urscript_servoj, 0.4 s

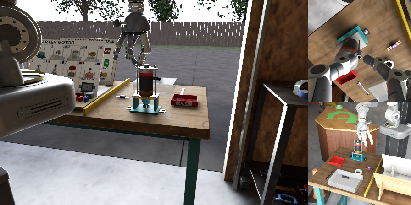R joints 21 9 19 118 -21 62 -91, 497 -25 210, 0 0 -100, 26 96 0, 12, tips 0 -18 175, 30 111 168, 0 17 177, -30 110 168. Torso joints 787. Base. Camera -167 -529 329, 79 50 -34, 54 -84 1
servoj([0.3616, 0.1607, 0.3304, 2.0572, -0.3602, 1.0905, -1.5957])
rq_move(234)
set_thumb([0.000, -0.018, 0.175])
set_index([0.030, 0.111, 0.168])
set_middle([0.000, 0.017, 0.177])
set_ring([-0.030, 0.110, 0.168])
set_torso([0.787])
set_base([0.000, 0.000, 0.0000])

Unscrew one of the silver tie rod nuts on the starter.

servoj([0.3140, 0.1618, 0.2793, 2.0535, -0.3538, 1.0925, -0.7970])
rq_move(228)
set_thumb([0.000, -0.020, 0.175])
set_index([0.030, 0.123, 0.159])
set_middle([0.000, 0.018, 0.177])
set_ring([-0.030, 0.122, 0.159])
set_base([0.000, 0.000, 0.0001])
